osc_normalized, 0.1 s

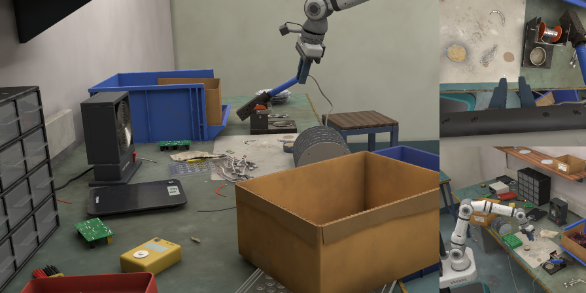R 608 -182 960, 29 -20 -94, 44 -84 32, 19. Camera 250 1390 1201, 36 -89 -27, -93 -36 -5

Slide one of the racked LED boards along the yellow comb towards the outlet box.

[-0.050, 0.138, 0.002, 0.026, 0.036, -0.025, 0.66]
